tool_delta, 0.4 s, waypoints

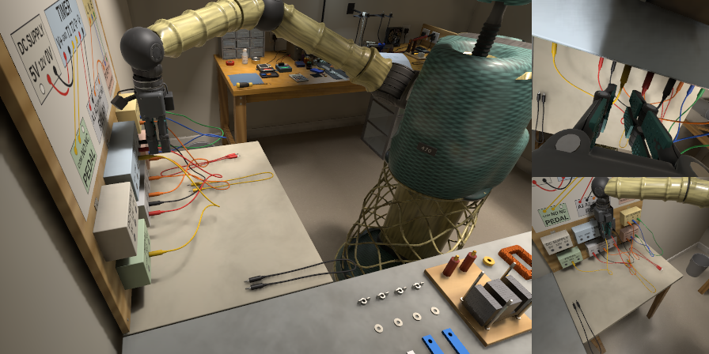R -263 422 690, -3 100 0, -28 0 96, 25. Base. Camera 676, 2 61 80, 100 -3 0

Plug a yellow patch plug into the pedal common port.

R369523516500500500500 B500500500
